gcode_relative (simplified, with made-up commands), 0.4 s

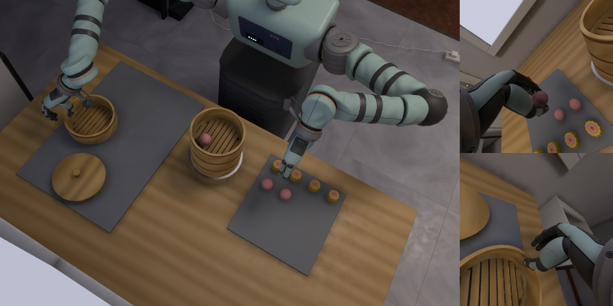R 686 -382 889, 0 0 -100, 71 -71 0, 28, tips 13 19 105, 18 60 105, 3 60 105. L 521 257 968, 0 0 -100, -100 -8 0, 24, tips 13 -22 104, 18 -58 105, 3 -59 105. Base. Camera 1006 289 1916, -41 -17 -89, -50 86 7

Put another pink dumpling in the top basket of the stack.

T1 G91 G1 X0.3 Y-0.3 Z-0.3 A0.0 B0.0 C0.0 S28.5
T2 G91 G1 X-5.4 Y-85.4 Z43.5 A-0.1 B0.1 C10.5 S7.8
T2 M100 (thumb) 0.0 -0.9 -0.1
T2 M100 (index) 0.3 0.9 -0.1
T2 M100 (middle) 0.0 1.4 0.5
